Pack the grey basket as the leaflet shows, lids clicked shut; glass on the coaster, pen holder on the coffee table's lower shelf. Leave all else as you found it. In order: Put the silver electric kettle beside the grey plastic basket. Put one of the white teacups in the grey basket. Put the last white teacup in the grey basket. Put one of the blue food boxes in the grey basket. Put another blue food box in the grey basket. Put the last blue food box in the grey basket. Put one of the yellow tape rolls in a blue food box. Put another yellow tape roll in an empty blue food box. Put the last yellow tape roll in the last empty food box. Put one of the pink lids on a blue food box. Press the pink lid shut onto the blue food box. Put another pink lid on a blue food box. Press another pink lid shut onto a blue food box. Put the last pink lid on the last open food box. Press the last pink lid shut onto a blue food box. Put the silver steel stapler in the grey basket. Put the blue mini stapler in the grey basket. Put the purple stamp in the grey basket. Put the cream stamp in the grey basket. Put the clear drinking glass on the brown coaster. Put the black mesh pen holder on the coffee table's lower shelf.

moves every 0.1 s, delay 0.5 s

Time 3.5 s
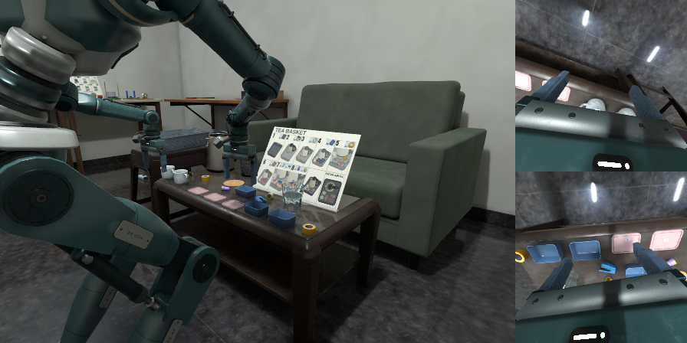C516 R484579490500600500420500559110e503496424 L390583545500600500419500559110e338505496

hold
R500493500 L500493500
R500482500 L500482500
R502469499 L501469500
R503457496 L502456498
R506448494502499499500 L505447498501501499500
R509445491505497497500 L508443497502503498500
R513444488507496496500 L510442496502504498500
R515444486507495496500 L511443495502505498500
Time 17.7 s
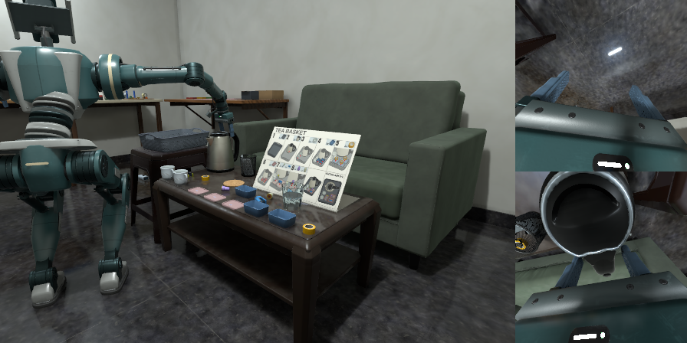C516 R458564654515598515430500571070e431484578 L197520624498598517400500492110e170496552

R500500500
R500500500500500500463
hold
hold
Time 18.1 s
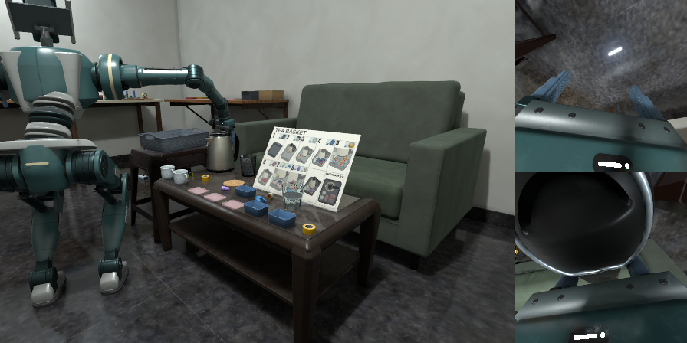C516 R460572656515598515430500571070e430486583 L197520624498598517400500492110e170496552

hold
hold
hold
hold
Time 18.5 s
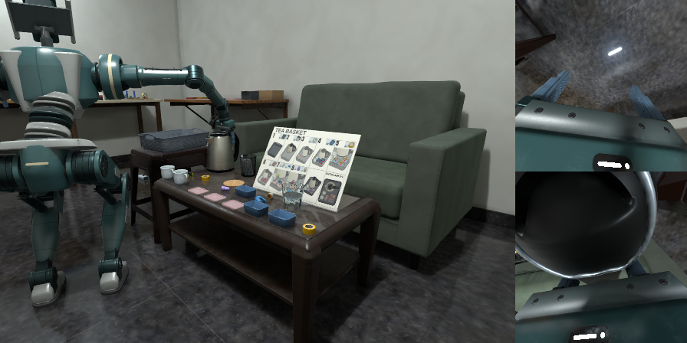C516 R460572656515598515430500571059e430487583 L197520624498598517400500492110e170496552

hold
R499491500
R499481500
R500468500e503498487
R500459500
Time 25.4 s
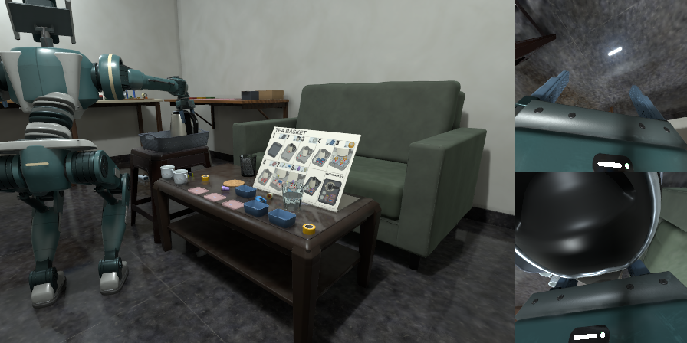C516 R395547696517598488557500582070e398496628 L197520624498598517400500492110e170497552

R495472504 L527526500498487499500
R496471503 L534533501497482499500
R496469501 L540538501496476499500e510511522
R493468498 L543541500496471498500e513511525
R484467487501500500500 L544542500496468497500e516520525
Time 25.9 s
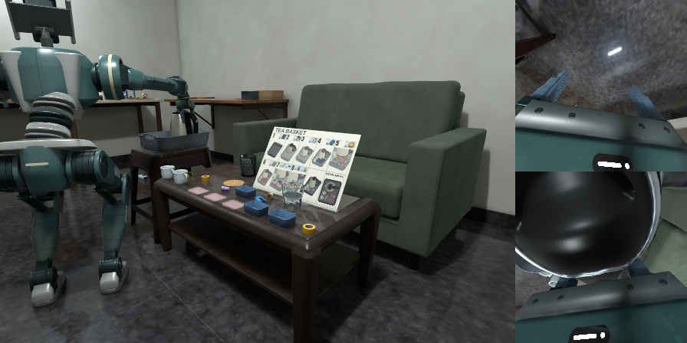C516 R395546696517598488557500582070e398495629 L198521624498598517400500490108e170497552

R474468474501500501500e518486487 L545543500496467497500e520526526
R465477463501500502500e523482483 L545541501497468497500
R458490456502500503500e525485479 L544540501498470496500
R455500453502500505500e521494482 L541538502498474496500
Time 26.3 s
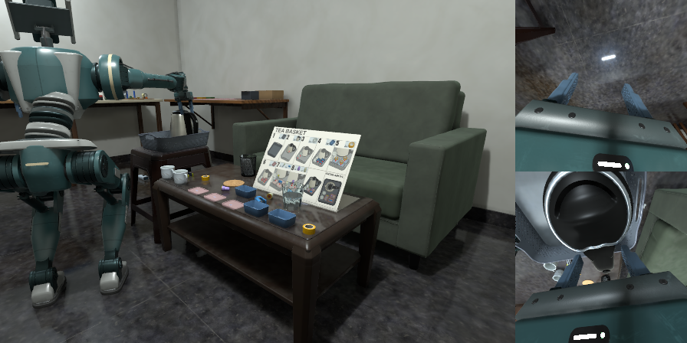C516 R393533697517598488557500582070e396490630 L213535624495599512407500464080e173502560

R455505453502501506500e516500485 L536533501499480497500
R454508453502501506500 L527525501500487498500
R454509453502500506500 L517515501500493499500
R454510454502500506500 L508507501500497499500
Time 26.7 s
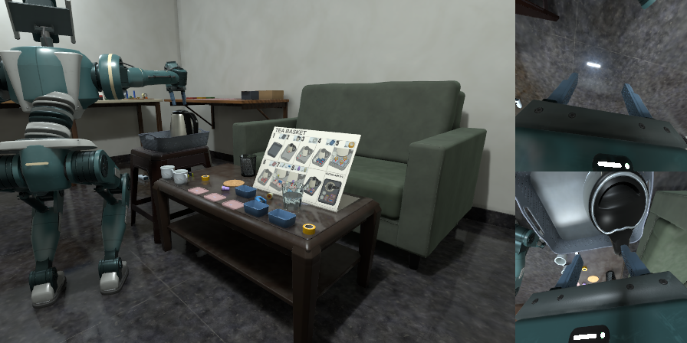C516 R382520687516598491557499582070e402484626 L233553625495600503434499425080e182513571

R456512455502500505500
R459513458502500504500
R464515463501500504500
R473515473
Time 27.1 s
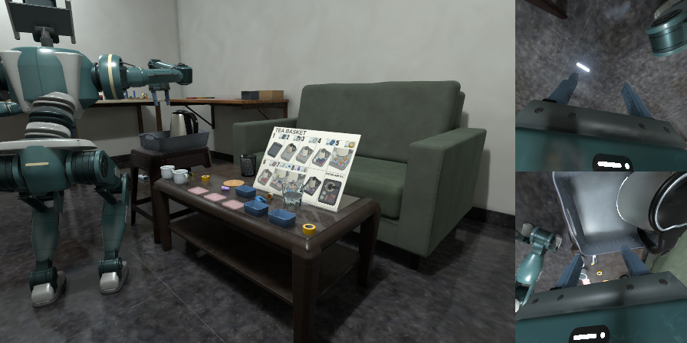C516 R362521667509599495557499582070e410483619 L248568625499600500461500408080e192523577

R483513483500500502500
R492508492
hold
hold
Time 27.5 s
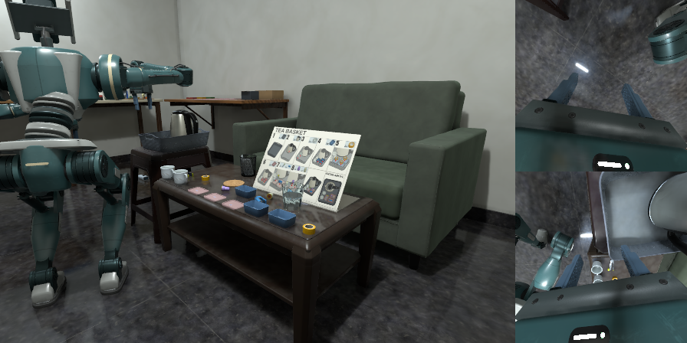C516 R343526648503600500557498582070e410484619 L250570625500600500463500407080e193524577

hold
B499499497
B497497488
B495495475
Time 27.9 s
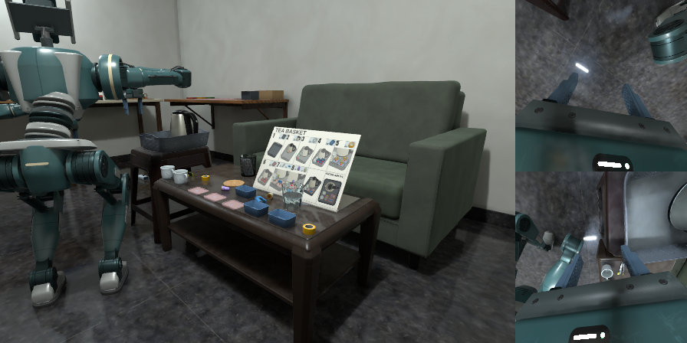C516 R335531640500600501557499582070e407486621 L250570625500600500463500407080e193524577

B492492462
B490490451
B488488441
B487487434
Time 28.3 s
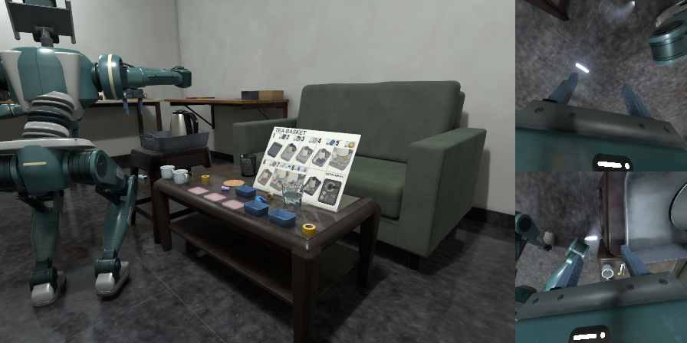C516 R336531639500600501558500582070e408486621 L251570625500600500462500407080e193524578

B485486429
B484486426
R500500499 B485486426
B486486429
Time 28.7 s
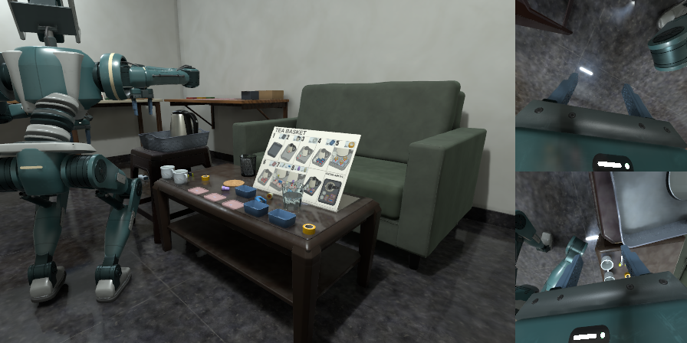C516 R354531632500600500567500574070e420486607 L268570629500600500451500413080e202524587

B486487434
B487489441
B490490450
L500500500 B492492460
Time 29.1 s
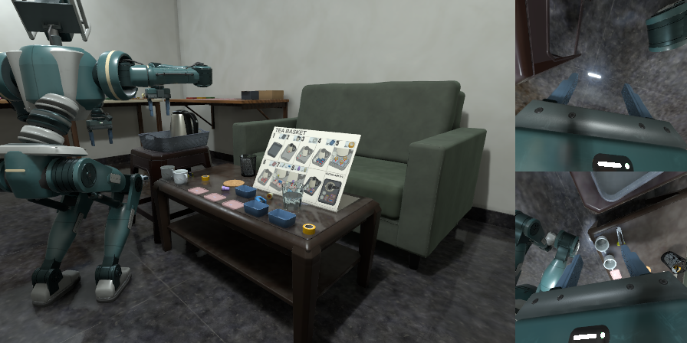C516 R381531613500600501582500557070e440486575 L296570629500600500433500426080e223524603

B495495472
B497497485
B499498493
B500497489
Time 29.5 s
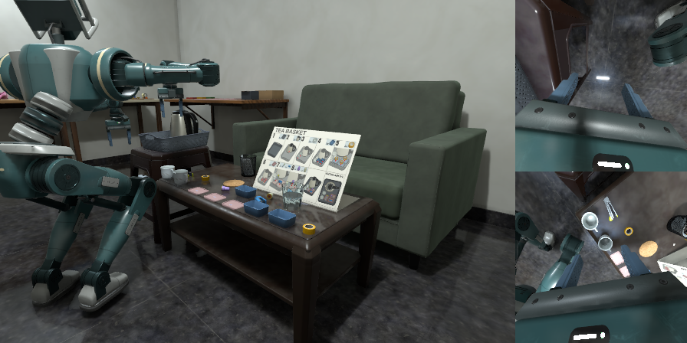C516 R401531592500600501592500540070e452486542 L321570624500600500420500440080e245524613

B500494476
B499489462
B498486451
B497484442
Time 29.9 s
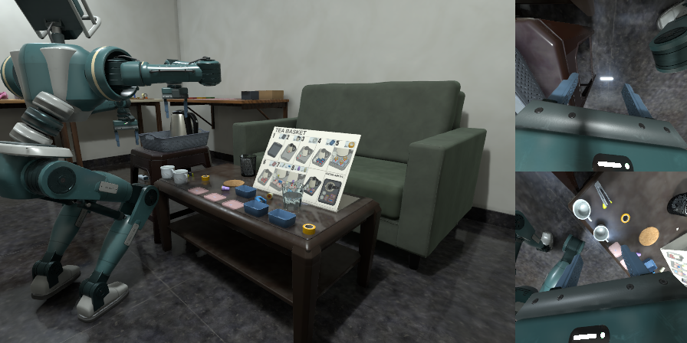C516 R408531583500600501594500533070e455486526 L331570621500600500415500447080e256524617

B497482434
B496481429
B496480427
B496480427
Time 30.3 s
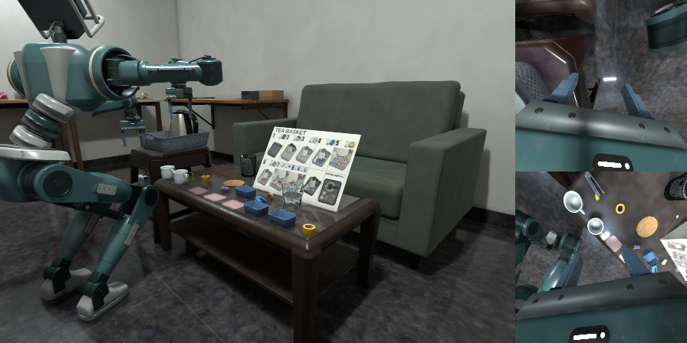C516 R416531574500600500597500525070e458486516 L343570619500600500411500454080e265524620

B497480428
B497482433
B497484440
B498486449
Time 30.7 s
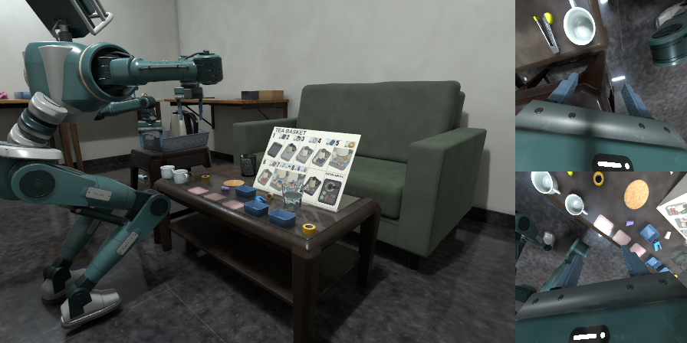C516 R432531549500600500600500504070e461486485 L370570608500600500404500473080e293524625

B499489460
B499493472
B499496484
hold
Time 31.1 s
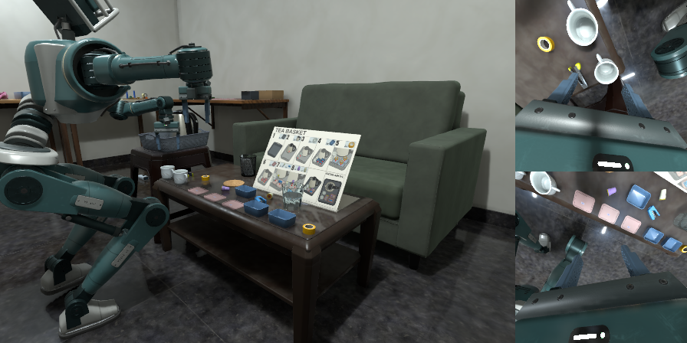C516 R443531520500600500599500483070e458486450 L395570591500600500400500495080e324524624

hold
hold
hold
hold
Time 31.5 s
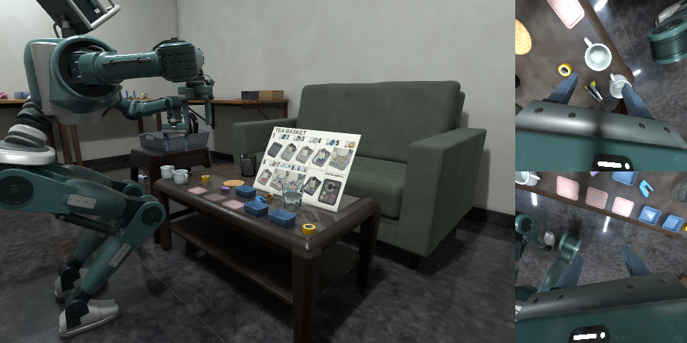C516 R447531504500600500596500472070e452486431 L406570580500600500400500506080e342524620

L501509498
L503518495
L504526493
L504529492
L503526492500501500500
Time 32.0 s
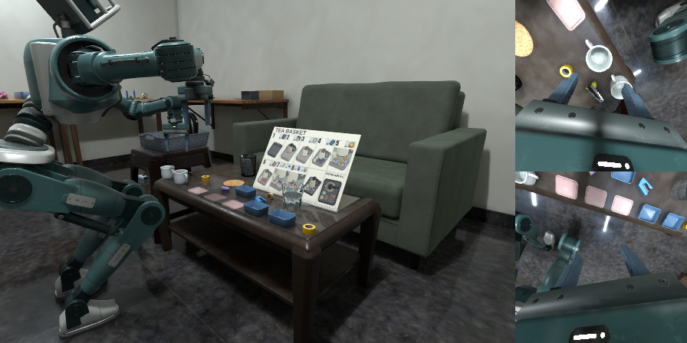C516 R447531504500600500596500472070e452486430 L406570580500600500400500506080e343524619

L503518495
L502509498
hold
hold
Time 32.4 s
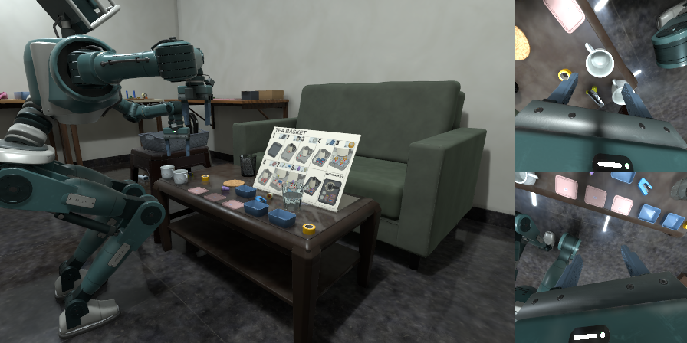C516 R447531504500600500596500472070e452486429 L407577578500600500400500506080e344527617

L499507500500498500500
L499516500500497500500
L499520500500498500500
L500519500
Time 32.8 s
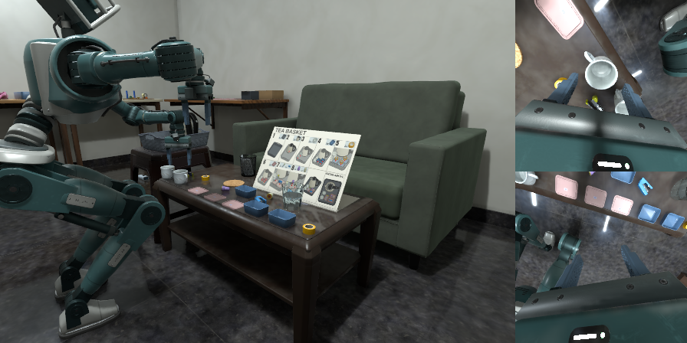C516 R447531504500600500596500472070e452486429 L409585576500600500400500507080e344531615

L500517500500499500500
L500513500
L500507500
hold
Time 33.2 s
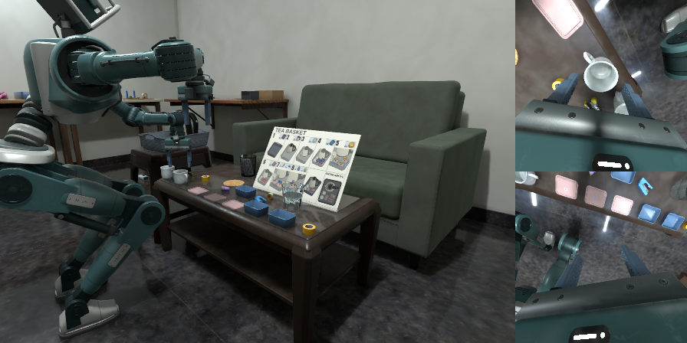C516 R447531504500600500596500472070e452486429 L408589576500600500400500504080e344532614

hold
L499500500500500500496
hold
L500500500
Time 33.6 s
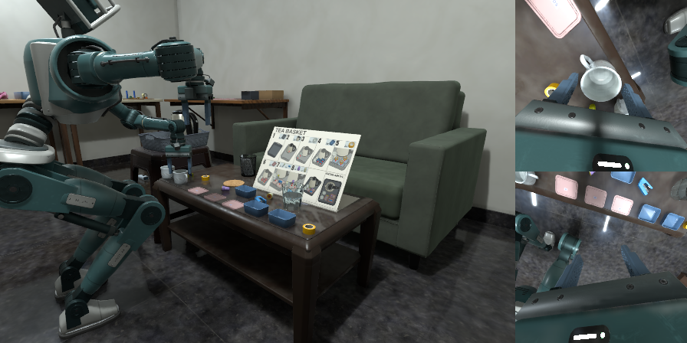C516 R447531504500600500596500472070e452486429 L408596576500600500400500503080e343535612

L500500500500500500496
hold
L500500500500500500496
hold
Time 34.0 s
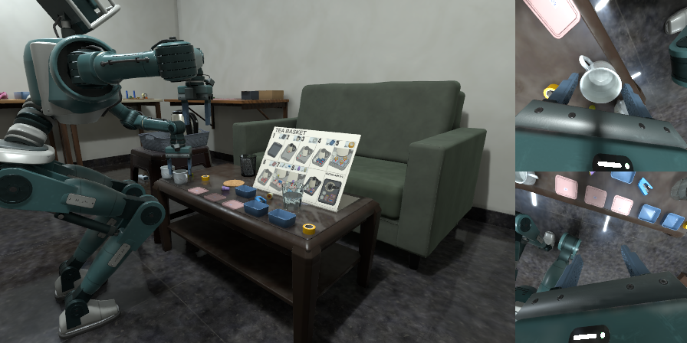C516 R447531504500600500596500472070e452486429 L408597576500600500400500503076e343535612

L500500500500500500496
hold
hold
hold
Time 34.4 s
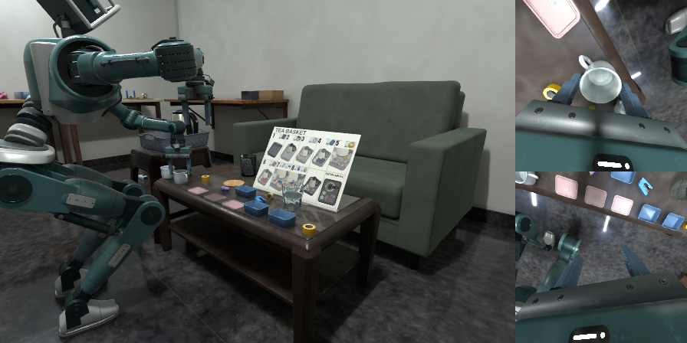C516 R447531504500600500596500472070e452486429 L408597576500600500400500503069e343535612

hold
L500490500e502494504
L500478500e503490507
L501464500e504487508
L500453501e504485509
L497445505e503481512
L492442511500501500500e500477515
L485445521500506500500e489470522
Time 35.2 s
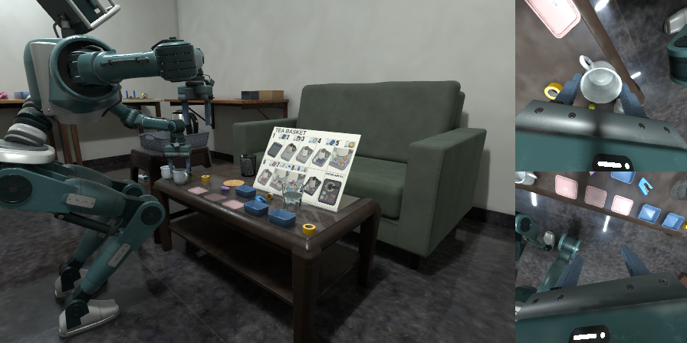C516 R447531504500600500596500472070e452486429 L408594576500600500400500503068e343534613

L478451532500512500500e478462527
L473460540500518501500e466464526
L469469546500524501500
L467477549500529501500
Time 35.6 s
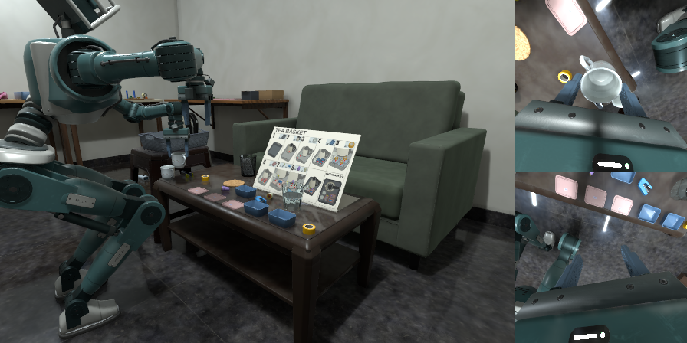C516 R447531504500600500596500472070e452486429 L407572577500600500400500503068e344528617

L466482550500532500500
L465485552500535500500
L464488552500537500500
L464492552501538501500
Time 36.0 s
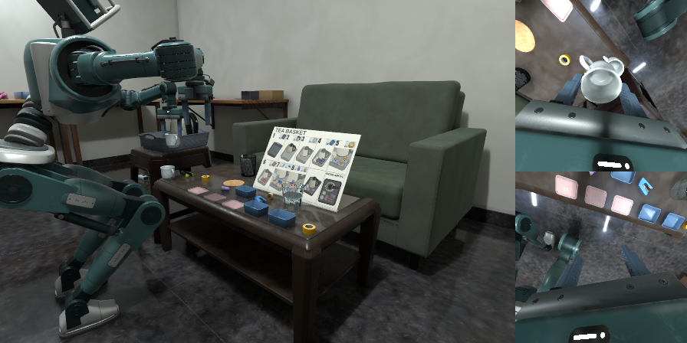C516 R447531504500600500596500472070e452486429 L397552592500600500403500525068e335513627

L465494553501539501500
L465494553500539500500
L464495553500538500500
L464497553501537500500
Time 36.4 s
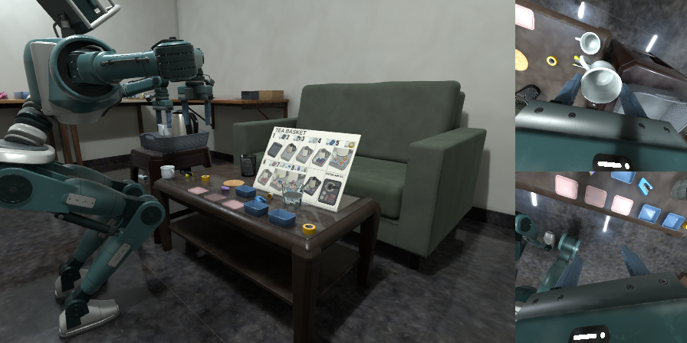C516 R447531504500600500596500472070e452486429 L382545615501600499427501569068e312503632

L465498553501535500500
L465499553501532500500
L465501552501529500500
L468506548501524500500
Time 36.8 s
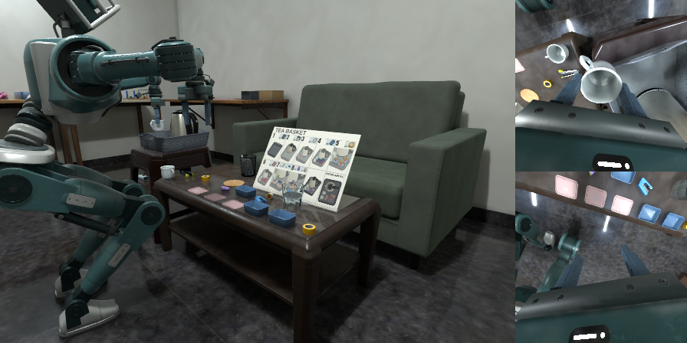C516 R447531504500600500596500472070e452486429 L366542638501600499477501597068e293496630

L472510541501517501500
L481513528500510501500
L490515516
L497510507
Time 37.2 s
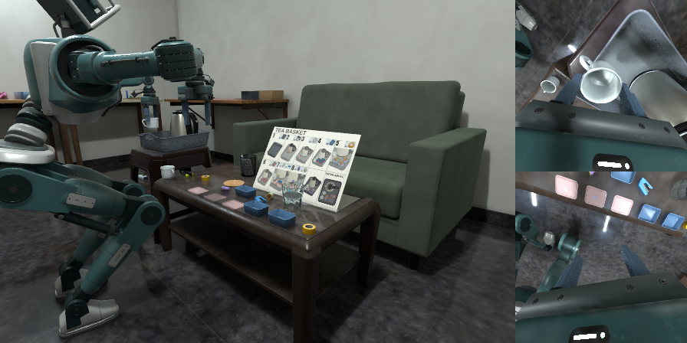C516 R447531504500600500596500472070e452486429 L350541662501600500527500596068e284492627

hold
hold
hold
hold
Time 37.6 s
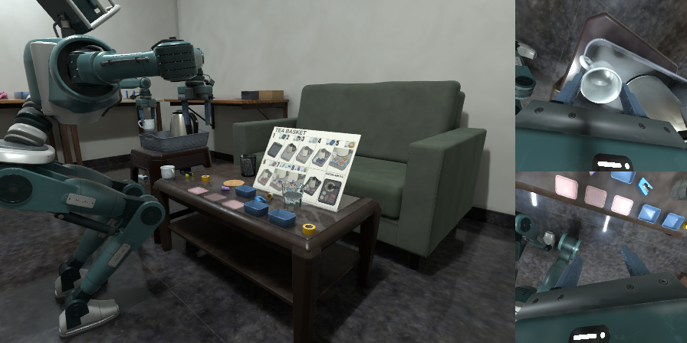C516 R447531504500600500596500472070e452486429 L339546677500600499547500588068e283492626

L502510502
L503521505501501500500
L503528506
L503527506
L502526504500501500500
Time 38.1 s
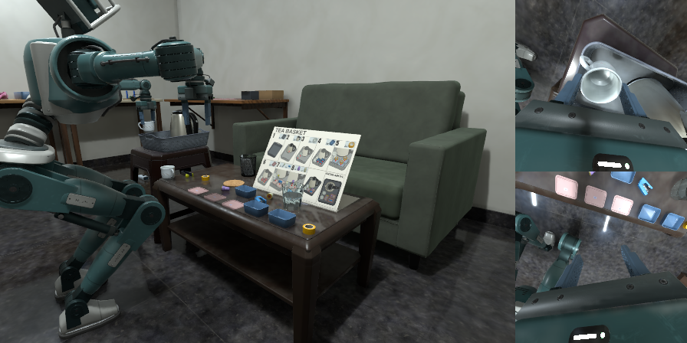C516 R447531504500600500596500472070e452486429 L338548678500600500547500588068e284492627

L501523502
L500521501
L500520501
L500516500
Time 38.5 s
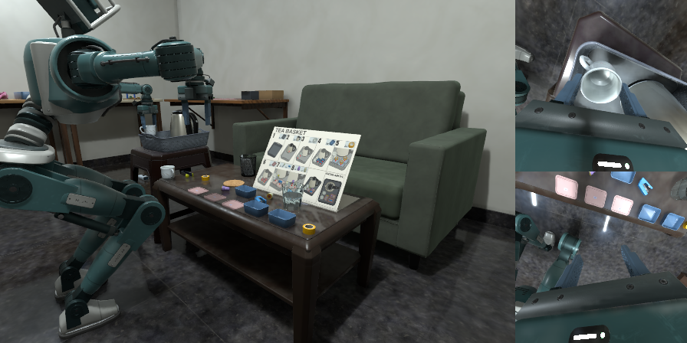C516 R447531504500600500596500472070e452486429 L339555680500600500548500588068e286495627

L500511500
L500505500
L500502500500500500510
L500502499500500500507
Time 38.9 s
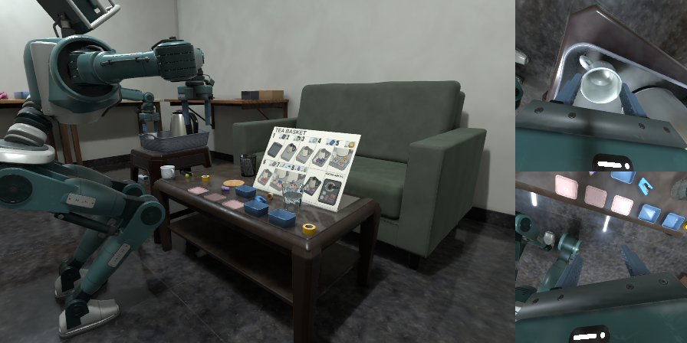C516 R447531504500600500596500472070e452486429 L340566681500600500549500587068e288498628

hold
L500499500
hold
hold
